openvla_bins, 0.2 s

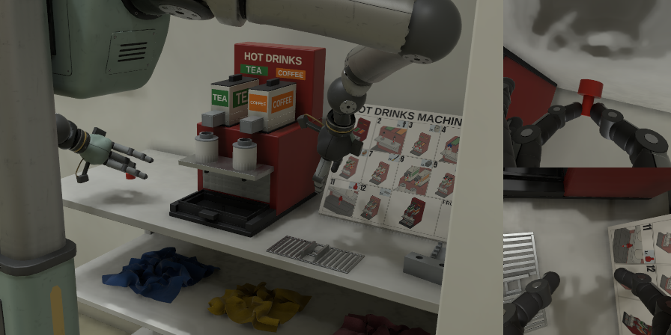R 170 20 1365, -7 69 72, 53 -58 62, 57, tips 0 -38 145, 23 103 129, 0 36 147, -23 102 129. L -332 -4 1635, 64 39 67, -71 -4 70, 5, tips 0 12 144, 23 -80 144, 0 -11 146, -23 -78 145. Base. Camera 576, 2 -95 -30

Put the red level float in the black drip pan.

128 128 128 128 128 128 117 128 128 128 128 128 128 128 128 128 128 128 128 151 136 91 128 141 130 0 128 128 128 128 129 128 128 128 128 128 128 128 128 128 128
